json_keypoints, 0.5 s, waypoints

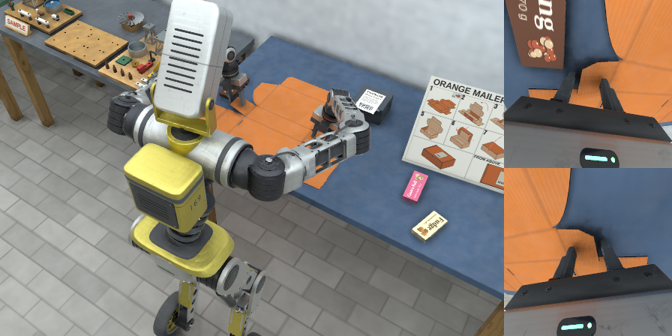R 558 -159 28, 1 21 -98, -6 -98 -21, 46. L 579 202 28, -1 -21 -98, -5 -98 21, 46. Base. Camera -628 -593 1285, 56 34 -75, 51 -86 -1
{"right": {"points": [556.9, -184.0, 145.0, 560.2, -127.0, 34.5, 556.3, -191.3, 20.8]}, "left": {"points": [581.2, 227.8, 145.2, 577.7, 170.2, 34.9, 581.2, 234.6, 20.9]}, "base": [0.0, 0.0, 0.000]}

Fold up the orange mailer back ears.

{"right": {"points": [557.5, -172.8, 175.8, 561.3, -100.9, 74.3, 558.0, -162.7, 51.8]}, "left": {"points": [580.6, 216.4, 176.6, 576.6, 144.5, 75.1, 579.9, 206.3, 52.5]}}
